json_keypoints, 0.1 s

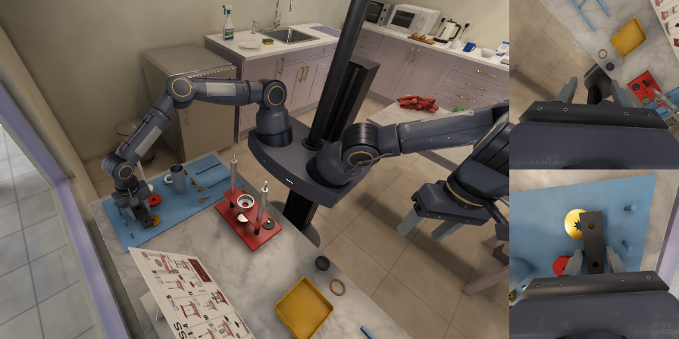R 639 -243 23, -2 6 -100, 100 -4 -2, 45. L 253 441 365, 0 0 -100, 65 -76 0, 63. Base. Camera 713 362 762, -53 -48 -70, -73 67 9
{"right": {"points": [641.3, -249.4, 142.9, 606.0, -241.2, 24.0, 671.4, -244.0, 22.4]}, "left": {"points": [253.2, 440.9, 485.4, 279.9, 409.3, 365.4, 226.1, 472.6, 365.4]}, "base": [0.0, 0.0, 0.000]}

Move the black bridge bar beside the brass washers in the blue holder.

{"right": {"points": [641.3, -250.1, 139.3, 606.4, -241.6, 20.2, 671.7, -244.4, 18.8]}, "left": {"points": [253.1, 440.9, 485.4, 279.8, 409.2, 365.4, 226.1, 472.5, 365.4]}, "base": [0.1, 0.0, 0.000]}
